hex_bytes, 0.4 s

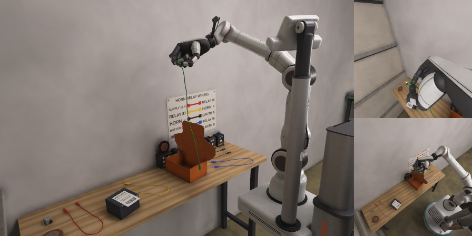R 7 88 1116, -39 66 -64, -89 -11 43, 0, tips 25 53 154, 26 78 157, 9 64 89, -15 61 80, -32 60 72. Base. Camera 761, -1 28 96, 100 5 0

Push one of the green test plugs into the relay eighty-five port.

800800800800800800FFF800800800800800800800800800800800800800800800800800800
